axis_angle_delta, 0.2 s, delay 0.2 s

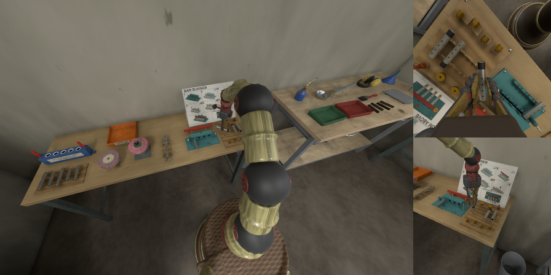R 654 -208 86, 0 -1 -100, -68 73 0, 18. Camera 50 161 841, 58 -23 -78, -36 -93 0

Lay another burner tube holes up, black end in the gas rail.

position: -1.1 7.1 0.1; rotation: 0.01 0.01 1.00 49.4; gripper: 1.2
